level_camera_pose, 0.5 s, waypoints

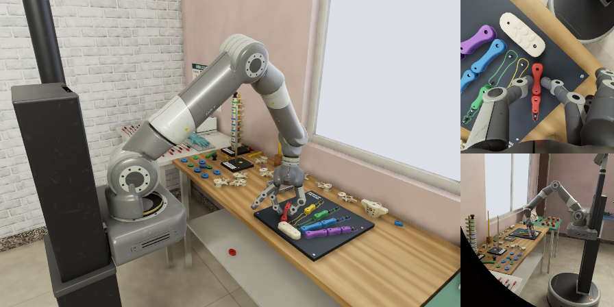R 206 600 938, -6 98 -18, -94 1 34, 13, tips 0 -19 176, 30 113 166, 0 17 179, -30 115 165. Base. Camera 644, 0 37 93, 100 0 0
R552650485494598482406501534013t500500500i500500500m500500500r500500500 B500500500

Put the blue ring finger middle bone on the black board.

R539643502493599486411500546031t500490499i500510492m500509499r500507494
